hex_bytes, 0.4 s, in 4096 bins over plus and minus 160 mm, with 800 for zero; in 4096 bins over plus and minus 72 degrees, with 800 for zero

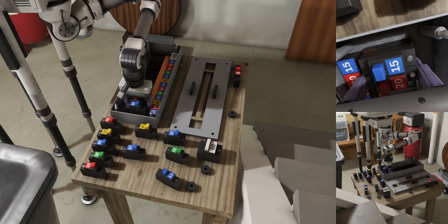R -141 823 777, 0 100 1, -97 0 24, 75. Base. Camera 856, -3 74 67, 100 4 0

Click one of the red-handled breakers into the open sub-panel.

8008008008008008002D9800800800
